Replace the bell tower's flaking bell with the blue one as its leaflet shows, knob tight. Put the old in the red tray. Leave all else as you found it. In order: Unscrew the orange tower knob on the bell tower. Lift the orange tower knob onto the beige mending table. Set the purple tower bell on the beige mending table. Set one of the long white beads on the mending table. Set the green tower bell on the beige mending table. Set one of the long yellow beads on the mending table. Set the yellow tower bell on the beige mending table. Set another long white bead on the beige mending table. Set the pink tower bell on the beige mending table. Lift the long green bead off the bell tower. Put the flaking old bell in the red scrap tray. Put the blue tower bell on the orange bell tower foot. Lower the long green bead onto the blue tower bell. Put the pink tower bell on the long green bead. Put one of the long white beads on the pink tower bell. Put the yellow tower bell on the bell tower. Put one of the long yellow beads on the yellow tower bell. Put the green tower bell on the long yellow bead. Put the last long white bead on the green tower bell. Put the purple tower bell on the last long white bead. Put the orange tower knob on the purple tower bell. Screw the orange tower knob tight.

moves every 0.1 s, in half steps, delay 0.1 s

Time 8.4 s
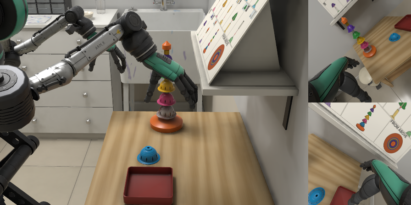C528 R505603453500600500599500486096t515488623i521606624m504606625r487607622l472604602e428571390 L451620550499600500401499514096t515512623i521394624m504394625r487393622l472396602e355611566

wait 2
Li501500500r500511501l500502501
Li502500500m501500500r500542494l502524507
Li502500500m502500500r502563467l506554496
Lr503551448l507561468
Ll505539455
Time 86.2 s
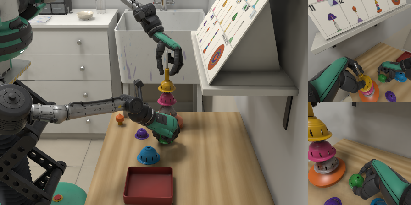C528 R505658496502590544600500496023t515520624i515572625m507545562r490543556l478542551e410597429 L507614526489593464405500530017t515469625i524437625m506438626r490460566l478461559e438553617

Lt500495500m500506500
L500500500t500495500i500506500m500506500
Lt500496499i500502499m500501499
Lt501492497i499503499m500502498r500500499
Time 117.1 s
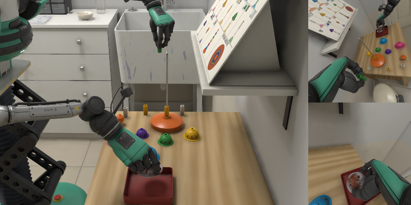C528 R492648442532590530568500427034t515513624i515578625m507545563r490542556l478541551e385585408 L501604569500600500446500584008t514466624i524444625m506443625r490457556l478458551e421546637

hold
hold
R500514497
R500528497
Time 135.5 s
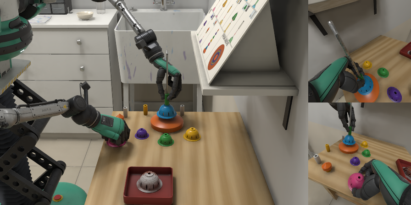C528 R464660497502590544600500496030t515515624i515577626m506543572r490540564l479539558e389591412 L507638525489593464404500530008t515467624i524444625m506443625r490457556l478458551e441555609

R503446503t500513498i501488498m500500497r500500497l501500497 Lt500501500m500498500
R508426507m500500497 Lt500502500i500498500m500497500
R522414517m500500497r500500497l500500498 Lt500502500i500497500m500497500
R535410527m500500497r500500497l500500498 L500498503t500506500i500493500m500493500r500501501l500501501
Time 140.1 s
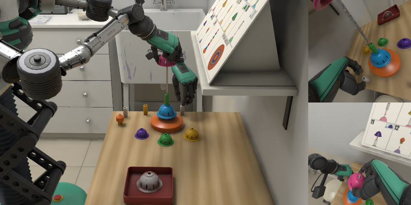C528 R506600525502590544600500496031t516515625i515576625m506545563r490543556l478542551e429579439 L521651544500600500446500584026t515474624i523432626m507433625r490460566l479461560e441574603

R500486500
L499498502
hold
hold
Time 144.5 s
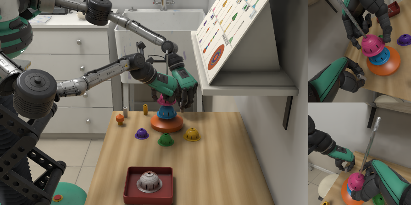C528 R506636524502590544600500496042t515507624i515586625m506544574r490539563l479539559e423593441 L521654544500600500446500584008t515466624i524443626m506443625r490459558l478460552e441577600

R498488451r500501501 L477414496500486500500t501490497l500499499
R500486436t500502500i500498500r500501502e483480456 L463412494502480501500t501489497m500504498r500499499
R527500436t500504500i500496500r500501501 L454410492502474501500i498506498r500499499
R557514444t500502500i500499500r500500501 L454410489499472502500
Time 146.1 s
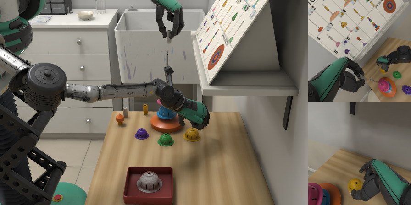C528 R529650504502590544600500495039t515510624i515584625m506544574r490540566l478539560e427591448 L508582526500600500405500530008t515466624i524443626m507442625r490457556l478458551e435524604

L494514495
hold
hold
hold
L501508498
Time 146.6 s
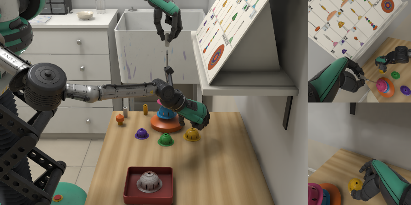C528 R529650504502590544600500495039t515510624i515584625m506544574r490540566l478539560e427592448 L507584525500600500405500530008t515466624i524443626m507442625r490457556l478458551e436524603

L501516498
L501516498
L501512498
L498510499
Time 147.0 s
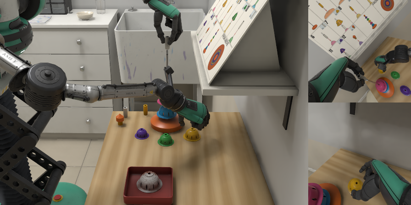C528 R529650504502590544600500495039t515510624i515584625m506544574r490540566l478539560e427592448 L507586525500600500405500530008t515466624i524443626m507442625r490457556l478458551e436525603

L498508499
L499508502e500494494
L499508502e500494494
Le501500498
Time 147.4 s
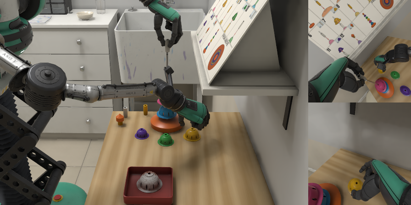C528 R529650504502590544600500495039t515510624i515584625m506544574r490540566l478539560e427591448 L507589525500600500405500530008t515466624i524443626m507442625r490457556l478458551e436525602

hold
L500498500
hold
R500502500 L500502500
R500510500 L500514500
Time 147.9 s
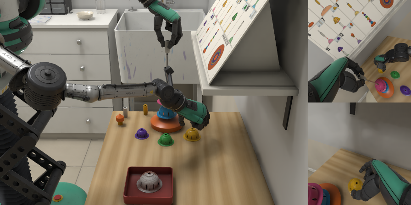C528 R529650504502590544600500495039t515510624i515584625m506544574r490540566l478539560e427591448 L507589525500600500405500530008t515466624i524443626m507442625r490457556l478458551e436525602

R497520500 L499530502
R497532500 L499544504493500502500
R497540500 L500550506483500507500
R499536502499498502500 L502550507474500509500
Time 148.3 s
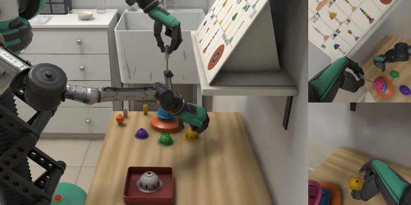C528 R529654504502590544600500495039t515510624i515584625m506544574r490540566l478539560e427593450 L507595525499600498405500530008t515466624i524443626m507442625r490457556l478458551e437528603

R500526503t500503500i500498500 L502550507468500509500e501542538
R500512500t500505500i500495500 L500550506464500511500e500544540
R498504499 L500550506465500510500
Rt500504500i500495500 L500556503476500506500
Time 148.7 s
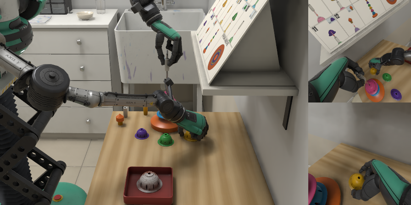C528 R529660504501590544600501496036t515512624i515582626m506544574r490540566l478539560e428595453 L507606525492597475405499530008t514466624i524443626m507442625r490457556l478458551e438537611

Rt500503500i500495500 L500566500489500504500t502491498m500504499
Rt500503500i500495500 L500564500496500502500
Rt500504500i500495500 L500556500e508522491
Rt500499500i500494500 L498540499t502490496i499507497m499505498
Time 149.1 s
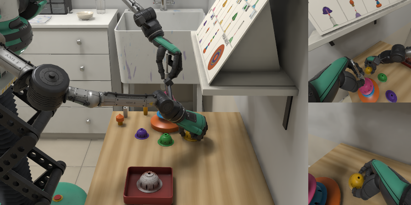C528 R529660504501590544600500496030t515515624i515577626m506544574r490540566l478539560e427594453 L507620526488593465405499530008t514466624i524443626m507442625r490457556l478458551e439547613

Rt500501500i500498500 L498524499t501492498i499505498m500504499
Rt500506499i500494499m500500499r500500499l501500499 L500512500t500497499i500502499m500501499
Rt501511498i501491498m500500497r500500497l501500497 Lt500501500i500499500m500499500
Rt501513498i501489498 Lt500501500i500498500m500498500
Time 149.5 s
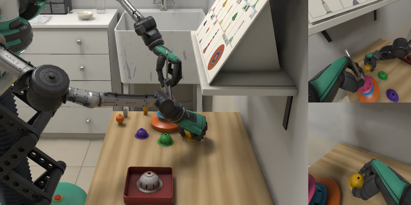C528 R529660504501590544600500496029t515515624i515575626m506544574r490540566l479539560e427595453 L507626526489593465405500530009t514466624i524443626m507442625r490457556l478458551e440549612

Rm500500497r500500497l501500497 Lt500502500i499498500m500497500
Ri501487498m500500497r500500497l501500497 Lt500502500i499497500m500497500
Rm500500497 Lt500505500i500493500m500494500r500501501l500501501
Rm500500497r500500497l500500498 Lt501506500i500491500m500493500r500503503
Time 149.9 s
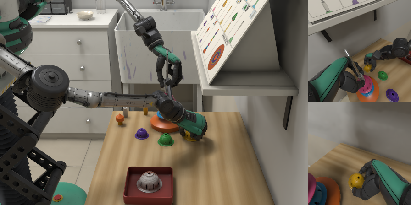C528 R528660504501590544600500496028t515517624i515575625m506544570r490540562l479539556e427595453 L507626525489593465405500530014t514469624i524441626m506439625r490457556l478458551e440549612

Rm500500497r500500497l500500498 Lt501504500i500494500r500502506l501502505
Ll501501504
R500498500m500500497r500501498l500501498 Ll501502504
R500486500 Lr500500502l500500504
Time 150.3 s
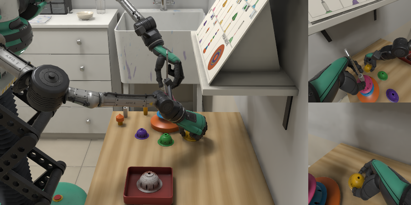C528 R528660504501590544600500496028t515517624i515575626m506544566r491539558l479539553e427595453 L507626525489593465405500530026t515474624i524433626m506432625r490460561l479460555e440549612

R500466500 Lr500500502l500500504
R499440502m500501498r499501499l500501499 Lr500500502
R492420503e497472458 L499498502r500500502
R475408507501500498500e491470447 L499496513r500500502
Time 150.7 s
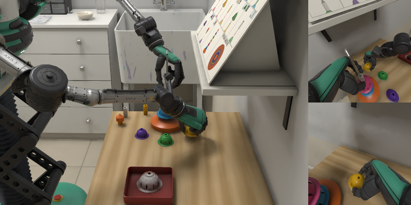C528 R528653504501590543600500496028t515517624i515575626m506544564r490541557l479540552e427593449 L507626525489593465405500530026t515474624i523433626m506432625r490460564l478461559e440549612

R460406510t500512499r500502499l500501499e483474443 L501492530
R451408513e484474449 L501488551
R448410514 L497490564
R450408515 L479506561510492498500
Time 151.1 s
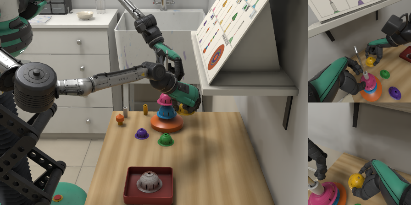C528 R521634506503590544600499496028t515517624i515575626m506545563r490542556l478542551e424587437 L507625532489593465405500530026t515474624i523433626m506432625r490460566l478461560e438548616

R450406515 L459528547521486497500
R448408514 L449542528527482497500
R447408512 L444550512530480497500
R448408514e498466477 L442552505529480494500
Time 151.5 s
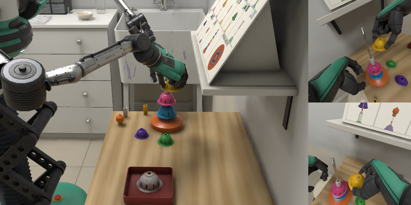C528 R509614509503590543600499496028t515517624i515575626m506545563r490543556l478542551e422582430 L500630543493597476402498521026t515474624i523433626m506432625r490460566l478461560e434546623

R450408515e502462483 L445554505528482495500e518512473
R452408516 L454558505524484497500e520518467
R459408520502500501500 L466558502520488496500e519526469
R487424536 L479554500e514530478
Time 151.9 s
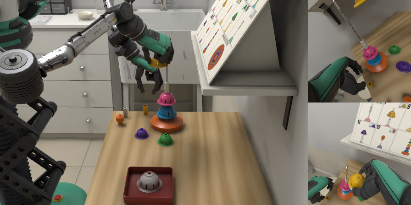C528 R498594512503590543600499496028t515517624i515575626m506545563r490543556l478542551e421574426 L489642545499600495400499507026t515474624i523433626m506432625r490460566l478461560e437550618

R519446551 L493540499503498500500e506530490
R546480553 L500520500e501520498
R558512546 L502504501
R540538527
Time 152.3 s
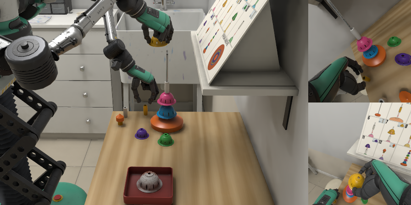C528 R501583521502590544600500496028t515517624i515575626m506545563r490543556l478542551e429570434 L486650545500600500400500504026t515474624i523433626m506432625r490460566l478461560e439556615

R516548509
R503546500
R498536499
R500520500
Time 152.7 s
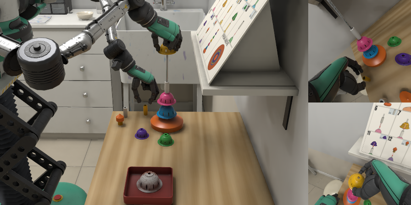C528 R506592524502590544600500496028t515517624i515575626m506545563r490543556l478542551e431573439 L486650545500600500400500504026t515474624i523433626m506432625r490460566l478461560e439556615

hold
R500500500
hold
R498500499
R497504500
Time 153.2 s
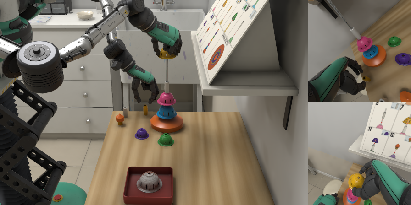C528 R506594525502590544600500496028t515517624i515575626m506545563r490543556l478542551e430575438 L486650545500600500400500504026t515474624i523433626m506432625r490460566l478461560e439556615

R499508502
R500508500
R500508500
R500508500
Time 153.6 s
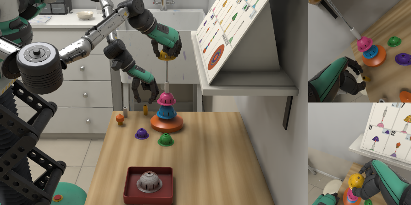C528 R506596525502590544600500496028t515517624i515575626m506545563r490543556l478542551e430575438 L486650545500600500400500504026t515474624i523433626m506432625r490460566l478461560e439556615

R500506500
hold
hold
hold
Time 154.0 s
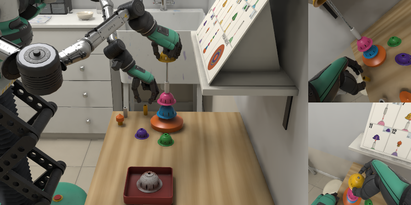C528 R506597525502590544600500496028t515517624i515575626m506545563r490543556l478542551e430576438 L486650545500600500400500504026t515474624i523433626m506432625r490460566l478461560e439556615

R499506502
R499514502
R500518500
R500516500 L500500500
R498510499
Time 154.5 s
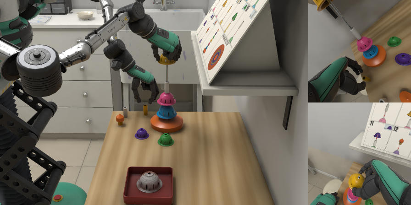C528 R506600525502590544600500496028t515517624i515575626m506545563r490543556l478542551e429577438 L486650545500600500400500504026t515474624i523433626m506432625r490460566l478461560e439556615

hold
hold
hold
R500514500 L500508500
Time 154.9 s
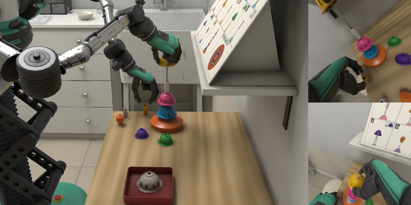C528 R506601525502590544600500496028t515517624i515575626m506545563r490543556l478542551e429578438 L486650545500600500400500504026t515474624i523433626m506432625r490460566l478461560e439556615

R500534500e496508499 L498516499
R500562500e491518498 L500526497
R498578499e489528501 L501532498501500498500
R498578499e489530501 L500530500
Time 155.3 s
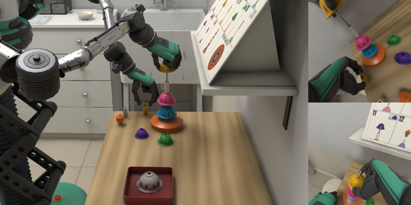C528 R506608525502590544600500496028t515517624i515575626m506545563r490543556l478542551e428580438 L486654545500600500400500504026t515474624i523433626m506432625r490460566l478461560e439558614

R500562500 L500520500t500497500i500503500m500502501
R497542500 L499510502t500495500i500506500m500504501
R497524500t499509499i501490499 Lm500504500
Rt500503500i501496500 Lt500496500i500506500m500506500
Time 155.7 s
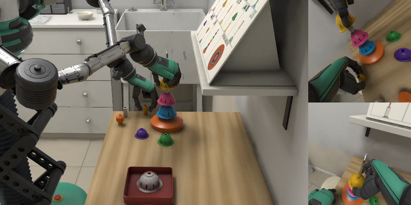C528 R506622525502590544600500496028t515517624i515575626m506545563r490543556l478542551e426585438 L486659545500600500400500504022t515472624i524435626m506434626r490460566l478461560e440561613

Rt500499500i500501500 Lt500496500i500506500m500506500
R500500500t501498500 L500500500t500496500i500506500m500505500
Rt501498500i500502500 Lt500496500i500507500m500506500
Rt500497500i500502500 Lt500499500i500502500m500501500
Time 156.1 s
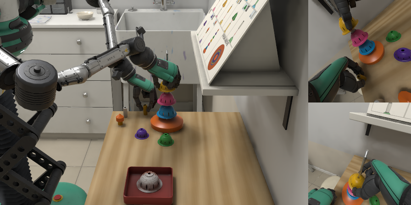C528 R506624525502590544600500496030t515516625i515577626m506545563r490543556l478542551e425586438 L486659545500600500400500504011t515467624i524442626m506440626r490460566l478461560e440561613

Rt500494500i500507500m500500502r500499502l500499501 Lt500495498i499503498m500502498l500500499
Rt500494500i500507500m500499506r500497503 Lt501490497i499504498m500504498r500500498l500500497
Rt500496500m500498507r500498506l500499504 Lt501487496i499506497m499505497r500500497l501500497
Rt500499500m500499507r500499504l501497505 Lt501489497
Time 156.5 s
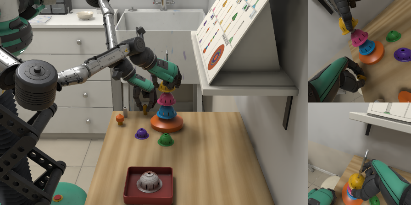C528 R506624525502590544600500496038t515511625i515583626m506544565r490541557l478541551e425586438 L486659545500600500400500504009t515467624i524444626m507442625r490460565l478461559e440561613

R500498497m500500506r500500503l501499506 Lt501489497i498507498m499506498r500500497l501499498
R499496486r500500502 Lr500500497l501499498
R498492469r500500502l500501503 L498496499l500500498
R496488446m500500501r500500502l500500502 L498486499r500500497l500500498
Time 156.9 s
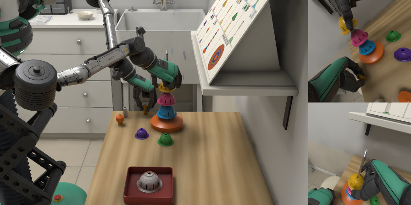C528 R506624523502590544600500496039t515510625i515584626m506543573r490540562l479539557e425586437 L486659545500600500400500504008t515466624i524444626m506442625r490460561l479460555e440561613

R497490431t500502500r500500503 L500470500
R496518425i500498500 L501446498r500499497l500499498
R496552428499498502500 L503426497500502500500e494454513
R497576436 L511412491500504500500e494444510
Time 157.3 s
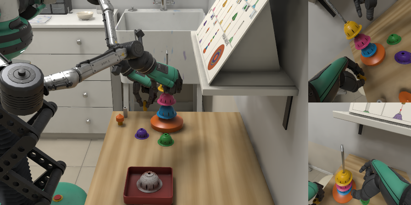C528 R506624510502590544600500496038t515511625i515584626m506543574r490540565l478539559e419585429 L486652545500600500400500504008t515466624i524444626m506442626r491460559l479460553e439558615

R496586446t500504500i500499500e473514482 L516406485502508501500r499499499l500499498e492446506
R497584460t500501500e481516491 L520406480500510503500e492450503
R497574473t500502500i500498500e486518501 L521404479499510502500e492450501
R498560487t500506499i500493499m500500498r500500498l501500499e492518506 L521406479500512500500r500499499e491454498
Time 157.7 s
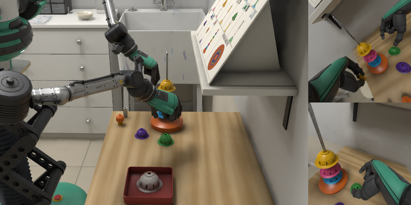C528 R505641498501590544600500496034t515513625i515582626m506543574r490540566l478539559e413588425 L489632542500600500400500510007t515466624i524444626m506442626r490459557l478458551e438546616

R500540497t500499500i500500499m500500501r500500501l501500500 L521404479500512500500e490456496
R498520499m500500501r500500501 L521406479500510500500e492462493
Rm500500501l500500501 L523404477500510500500e492466493
R500498500 L523404477500512500500e494466489
